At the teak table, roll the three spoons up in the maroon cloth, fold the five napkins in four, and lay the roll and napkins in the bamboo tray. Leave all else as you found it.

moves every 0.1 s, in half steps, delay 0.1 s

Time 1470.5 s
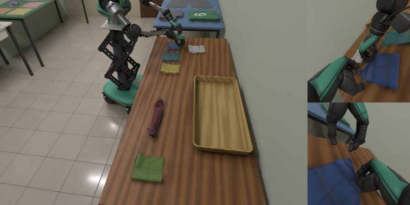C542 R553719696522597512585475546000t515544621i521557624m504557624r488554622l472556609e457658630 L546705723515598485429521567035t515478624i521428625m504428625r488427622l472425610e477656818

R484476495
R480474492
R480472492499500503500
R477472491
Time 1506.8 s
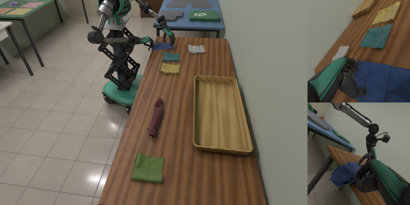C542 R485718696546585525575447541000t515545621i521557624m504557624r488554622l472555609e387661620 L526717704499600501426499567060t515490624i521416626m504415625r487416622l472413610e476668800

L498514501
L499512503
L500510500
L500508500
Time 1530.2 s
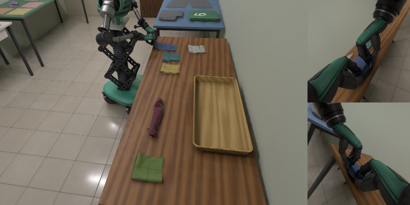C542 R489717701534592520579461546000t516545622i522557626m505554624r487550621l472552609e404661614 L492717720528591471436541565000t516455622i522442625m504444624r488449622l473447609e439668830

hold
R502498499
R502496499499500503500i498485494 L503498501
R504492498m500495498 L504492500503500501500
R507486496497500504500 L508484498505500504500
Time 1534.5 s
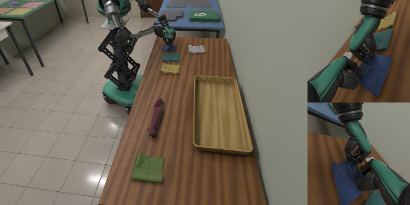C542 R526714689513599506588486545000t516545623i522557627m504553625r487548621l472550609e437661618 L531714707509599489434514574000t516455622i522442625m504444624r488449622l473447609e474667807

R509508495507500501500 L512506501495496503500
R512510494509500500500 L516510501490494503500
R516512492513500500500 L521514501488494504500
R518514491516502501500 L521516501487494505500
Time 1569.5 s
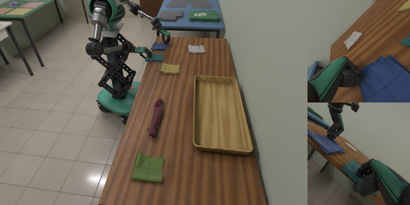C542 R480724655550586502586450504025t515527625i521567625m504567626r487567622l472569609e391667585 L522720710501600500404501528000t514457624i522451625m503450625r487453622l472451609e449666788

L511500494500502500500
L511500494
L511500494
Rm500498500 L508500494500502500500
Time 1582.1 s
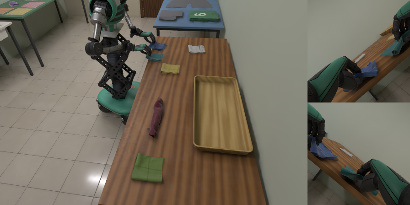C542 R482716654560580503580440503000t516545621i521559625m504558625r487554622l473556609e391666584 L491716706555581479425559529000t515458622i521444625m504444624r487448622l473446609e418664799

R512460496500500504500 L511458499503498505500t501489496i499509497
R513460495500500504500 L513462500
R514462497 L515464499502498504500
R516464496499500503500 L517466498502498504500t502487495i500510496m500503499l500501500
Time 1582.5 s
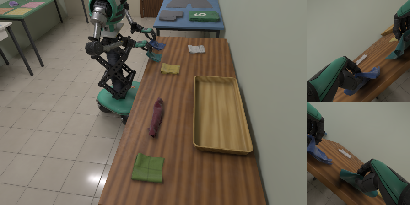C542 R485708654557582503582443503000t516545621i521559625m504559625r487554622l473556609e392664581 L493708706553583480423556529000t515458622i521444625m504444624r487449622l473446609e420662801

R520466494499500503500 L519464497502496504500m500504499
R521466493500500504500 L521466498502496504500
R523466492500500504500 L524466499502496504500t501486495i499511496r500501500
R525468492 L526466498501496502500t501486494i498511496l500501500
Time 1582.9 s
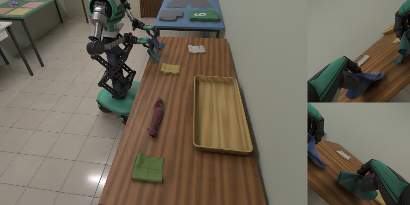C542 R488701653555584503583445503000t516545621i521559625m504558625r487554622l473556609e395663580 L497701705551584483420554528000t516457622i522445625m504446624r487449622l473447609e423662801

R527468491499500503500 L527466500499496503500
R528468490499500503500 L529468499500496504500t501486494i498512496m500503499
R528466490500500504500 L530468500502494504500
R531468486e528490490 L531468499501494502500r500501500e528504490
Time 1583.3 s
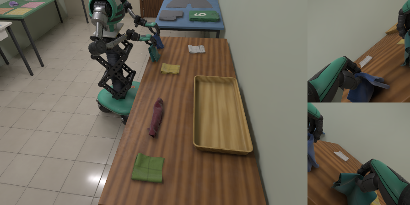C542 R494695651553585502585447504000t516545621i521559625m504558625r487554622l473556609e399662578 L502695705549586484418552526000t515457623i521444626m504446624r487449622l473448609e426663800

R533468485 L532468501501494502500t502485494m501504498l500501500
R535468484499500503500 L536468504501494502500i499513495
R535470481 L539470505501494502500
R537472481 L540472504501492502500
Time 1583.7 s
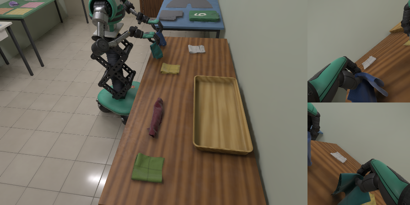C542 R500689648551586502586449504000t516545621i521559625m504558625r487554622l473556609e404660576 L509689706549586487417550523000t515457623i521444626m504446624r487450622l472449609e432664798

R537474481501500502500 L540474504501492502500
R542476480 L542478503499494503500
R546480480499500503500 L547480505499494503500
R551482480499500503500 L553482506501494502500
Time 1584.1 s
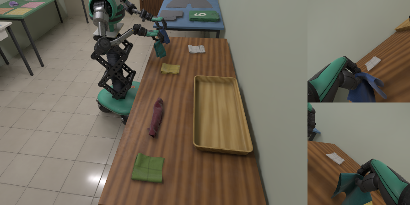C542 R508684644550587502586450504000t516545621i521559625m504558625r487554622l473556609e409658575 L517684707547587489415549519000t515457623i520444626m504446624r487450622l472449609e437666794

R556484478 L559482505501494502500
R559484476501500502500 L561484504501494502500
R561484475501500502500e538492503 L561486504501494502500e540500477
R556486478 L558488503501494502500e536498479
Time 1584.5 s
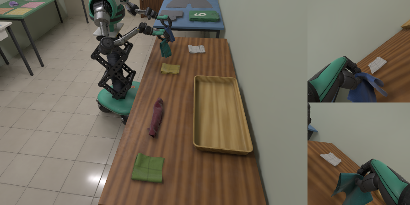C542 R520681640548588502587452504000t516545621i521559625m504558625r487554622l473556609e415658576 L529681708546588492413547516000t515457623i520444626m504446624r487450622l472449609e444667790

R550488479499500503500 L554488504501494502500e533498481
R539492484 L542490503
R530492489 L529492503498498501500
R517496493 L517496502500498500500
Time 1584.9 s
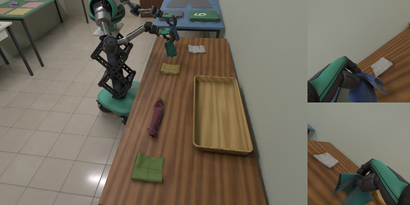C542 R529679636547588502588453504000t516545621i521559625m504558625r487554622l473556609e422657576 L539679708545589494412546513000t515457623i520444626m504446624r487450622l472449609e451667786

hold
hold
hold
hold
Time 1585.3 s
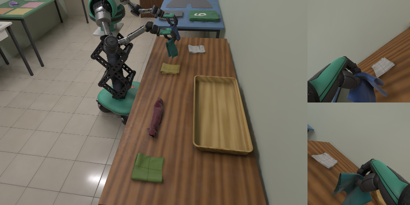C542 R531679635547588502588453504000t516545621i521559625m504558625r487554622l473556609e423657577 L541679709545589494412546512000t515457623i520444626m504446624r487450622l472449609e452667785

hold
hold
hold
hold
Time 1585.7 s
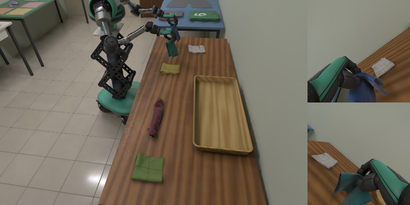C542 R531679635547588502588453504000t516545621i521559625m504558625r487554622l473556609e423657577 L541679709546589494412546512000t515457623i520444626m504446624r487450622l472449609e452667785

hold
hold
hold
hold
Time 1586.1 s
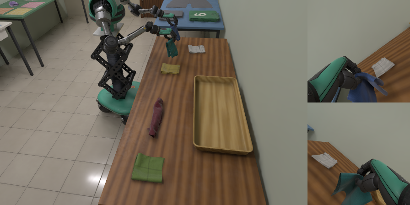C542 R530679635547588502588453504000t516545621i521559625m504558625r487554622l473556609e423657577 L541679709546589494412546512000t515457623i520444626m504446624r487450622l472449609e452667785

hold
hold
hold
hold
hold
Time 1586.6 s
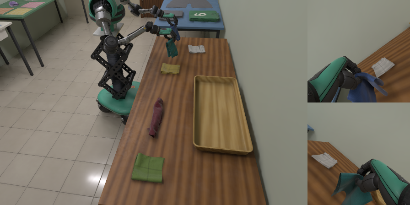C542 R530679635547588502588453504000t516545621i521559625m504558625r487554622l473556609e423657577 L541679709546589494412546512000t515457623i520444626m504446624r487450622l472449609e452667785

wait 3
R500498500 L500498500
Re504504498 L500496500e504506500
R500496500e506512495 Le507514501
Re508518494 Le512522501
Re511522492 Le516526501
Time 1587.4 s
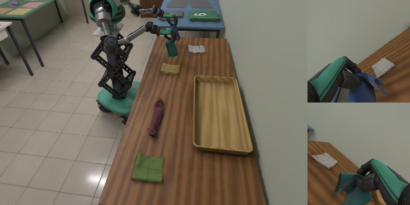C542 R530679635547588502588453504000t516545621i521559625m504558625r487554622l473556609e423658576 L541678709545589494412546512000t515457623i520444626m504446624r487450622l472449609e452668785

Re513526491 L500494500e519532501
Re515530490 Le522536500
R500496500e518532491 Le524538499
Re518532491 L500498500e525540496
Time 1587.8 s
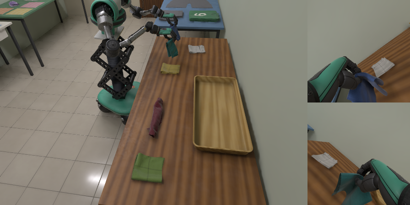C542 R530679635547588502588453504000t516545621i521559625m504558625r487554622l473556609e426663575 L540678709546589494412546512000t515457623i520444626m504446624r487450622l472449609e456674785

Re520534492 Le525540496
Re519532493 Le527538495
Re519530493 L500498500e524534494
R500500500e516524496 Le521528493
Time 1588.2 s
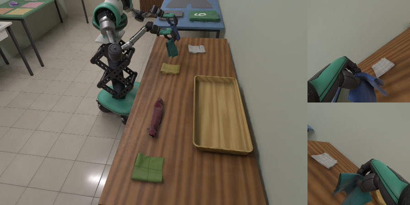C542 R531679635547588502588453504000t516545621i521559625m504558625r487554622l473556609e429669573 L541679709545589494412546512000t515457623i520444626m504446624r487450622l472449609e461682785

Re512520496 L500500500e516522496
L500500500e512516496
Le506510499
hold
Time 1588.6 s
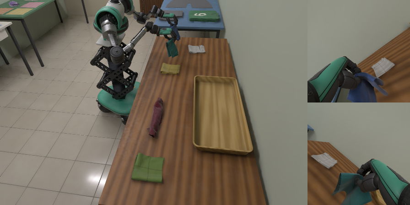C542 R531679635547588502588453504000t516545621i521559625m504558625r487554622l473556609e432674572 L541678709546589494412546512000t515457623i520444626m504446624r487450622l472449609e464687784

hold
hold
hold
hold
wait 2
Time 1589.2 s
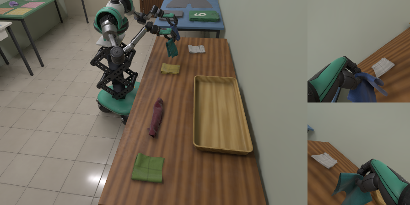C542 R531679635547588502588453504000t516545621i521559625m504558625r487554622l473556609e432674572 L541678709546589494412546512000t515457623i520444626m504446624r487450622l472449609e465687783

B500499500
B501494500
B502487500
B503480500
L499500494500500500500 B504474500
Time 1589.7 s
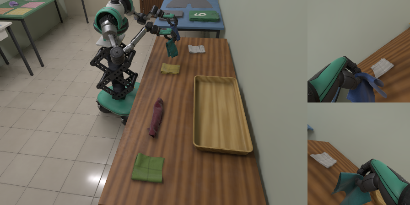C542 R531679633547588502588453504000t516545621i521559625m504558625r487554622l473556609e432674570 L541679706546589494412546512000t515457623i520444626m504446624r487450622l472449609e465687781

B505467500
B506460500
B507454500
B508449500
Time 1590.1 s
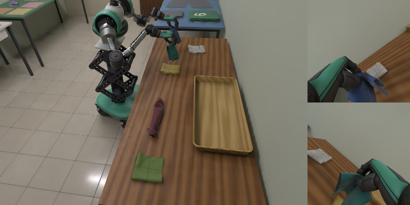C542 R531679618547588502588453504000t516545621i521559625m504558625r487554622l473556609e432674557 L541679692546589494412546512000t515457623i520444626m504446624r487450622l472449609e465687769

B509444500
B509439499
B510434499
B510431500
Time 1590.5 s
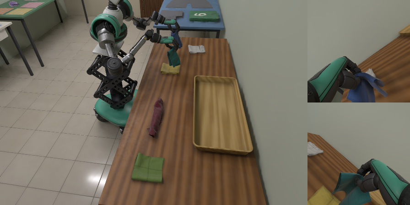C542 R531679595547588502588453504000t516545621i521559625m504558625r487554622l473556609e433674535 L541679668546589494412546512000t515457623i520444626m504446624r487450622l472449609e465687746

B511428500
B511426500
B512424499
B512423500
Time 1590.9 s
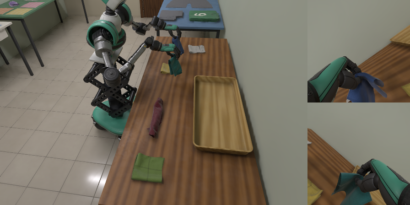C542 R532679565547588502588453504000t516545621i521559625m504558625r487554622l473556609e433674506 L542679639546589494412546512000t515457623i520444626m504446624r487450622l472449609e466687717

B512422499
B511422500
B511423499
B511425500
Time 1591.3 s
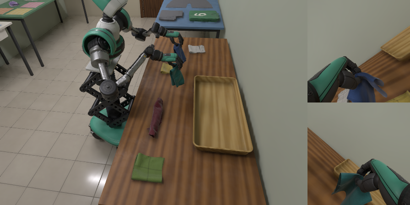C542 R532679533547588502588453504000t516545621i521559625m504558625r487554622l473556609e433674475 L542679607546589494412546512000t515457623i520444626m504446624r487450622l472449609e467687686

B511428500
B511431500
L501500502 B510434499
B510437499
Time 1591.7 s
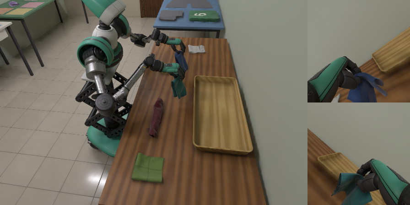C542 R533679504547588502588453504000t516545621i521559625m504558625r487554622l473556609e434674445 L543679578546589494412546513000t515457623i520444626m504446624r487450622l472449609e467687656

B509442500
B508447500
B507453500
B506459500
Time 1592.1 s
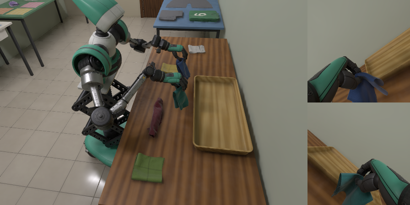C542 R533679481547588502588453503000t516545621i521559625m504558625r487554622l473556609e434674421 L543679554546589494412546513000t515457623i520444626m504446624r487450622l472449609e468687632

B505466500
B504472500
B504478500
B502485500
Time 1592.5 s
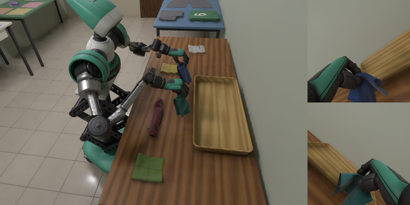C542 R533679467547588502588453503000t516545621i521559625m504558625r487554622l473556609e434674406 L543679541546589494412546513000t515457623i520444626m504446624r487450622l472449609e468687618

B501493500
hold
hold
hold
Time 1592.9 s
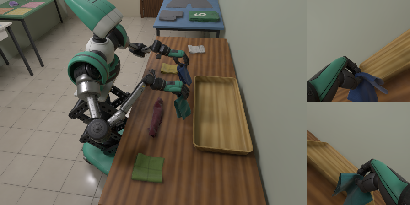C542 R533679465547588502588453504000t516545621i521559625m504558625r487554622l473556609e434674402 L543679538546589494412546513000t515457623i520444626m504446624r487450622l472449609e468687614

hold
hold
hold
hold
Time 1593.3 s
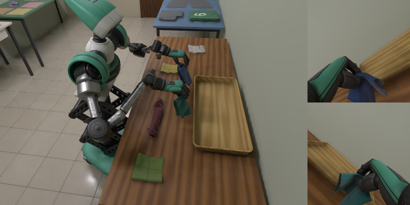C542 R533679465547588502588453503000t516545621i521559625m504558625r487554622l473556609e434674402 L544679538546589494412546513000t515457623i520444626m504446624r487450622l472449609e468687614

hold
hold
hold
hold
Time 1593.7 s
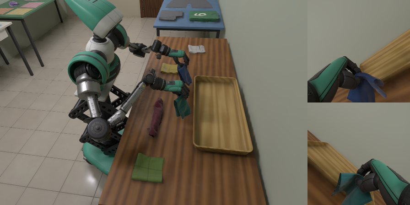C542 R533679465547588502588453504000t516545621i521559625m504558625r487554622l473556609e434674403 L544679538546589494412546513000t515457623i520444626m504446624r487450622l472449609e468687614

hold
hold
hold
hold
